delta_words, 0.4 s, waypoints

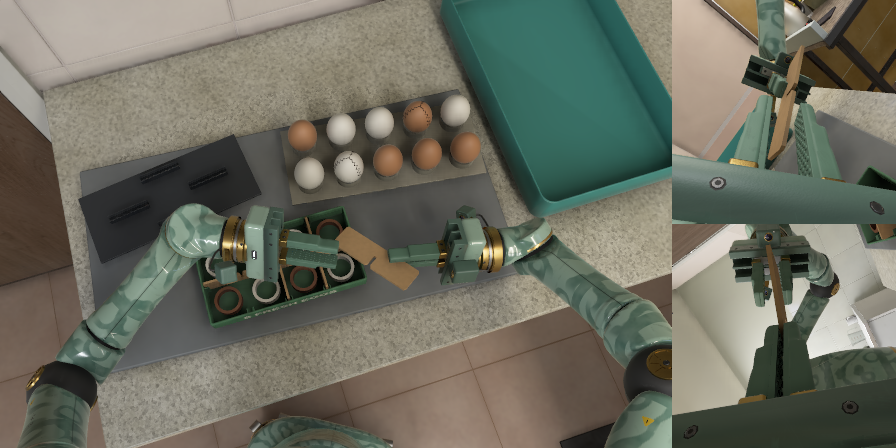R 85 857 244, -99 -7 -11, -4 95 -30, 2. L -13 843 246, 99 1 -15, -8 89 -46, 20. Base. Camera 1044, 0 94 33, 100 0 0

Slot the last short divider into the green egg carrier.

R left 63 down 12 near 1 tipaway 16 cw 4 tipright 20 close 2 L left 79 down 7 away 25 tipnear 18 ccw 16 tipleft 3 B500500500
